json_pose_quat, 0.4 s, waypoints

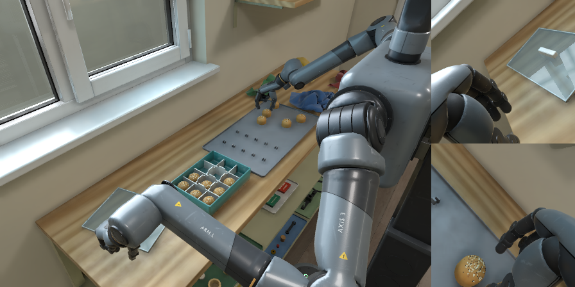R 590 -380 84, 0 0 -100, 96 28 0, 25, tips 17 18 124, 26 75 125, 6 43 75, -13 40 66. L 399 539 168, 0 0 -100, -100 0 0, 29, tips 17 -24 123, 26 -70 125, 6 -70 124, -13 -40 67. Base. Camera -57 740 801, 52 -62 -59, -77 -64 -1
{"right": {"position": [0.590, -0.380, 0.084], "rotation": [0.001, 0.599, 0.800, 0.001], "gripper": 0.025, "thumb": [0.017, 0.018, 0.124], "index": [0.026, 0.075, 0.125], "middle": [0.006, 0.043, 0.075], "ring": [-0.013, 0.040, 0.066]}, "left": {"position": [0.399, 0.539, 0.168], "rotation": [0.000, 0.707, -0.707, 0.000], "gripper": 0.029, "thumb": [0.017, -0.024, 0.123], "index": [0.026, -0.070, 0.125], "middle": [0.006, -0.070, 0.124], "ring": [-0.013, -0.040, 0.067]}, "base": [0.000, 0.000, 0.000]}

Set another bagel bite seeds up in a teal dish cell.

{"right": {"position": [0.592, -0.390, 0.072], "rotation": [0.004, 0.605, 0.796, -0.003], "thumb": [0.017, 0.017, 0.124], "middle": [0.006, 0.043, 0.074]}, "left": {"position": [0.399, 0.540, 0.168], "index": [0.026, -0.070, 0.124], "middle": [0.006, -0.069, 0.124]}}
